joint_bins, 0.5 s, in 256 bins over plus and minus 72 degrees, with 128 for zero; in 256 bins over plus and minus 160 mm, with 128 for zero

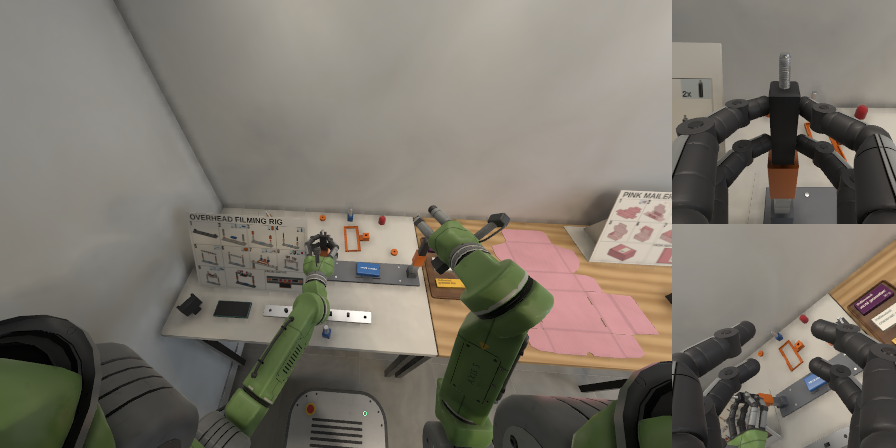R joints -1 -34 52 136 141 114 -88, 458 -198 1255, 87 -1 -50, -32 -77 -55, 45, tips 19 -31 147, 18 30 146, -18 30 146, -18 -30 146. L joints -26 -31 36 84 106 31 -30, 569 79 1011, 98 -1 -20, -1 -100 -1, 17, tips 19 16 146, 18 -17 145, -18 -16 145, -18 16 146. Torso joints 826. Base. Camera 108 5 1668, 64 4 -77, 7 -100 0

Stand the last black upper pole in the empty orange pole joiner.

128 128 128 128 128 128 128 90 128 128 128 128 128 128 128 128 128 128 128 128 128 128 128 128 128 128 128 56 128 137 130 128 117 130 128 117 130 128 140 130 128 128 128 128
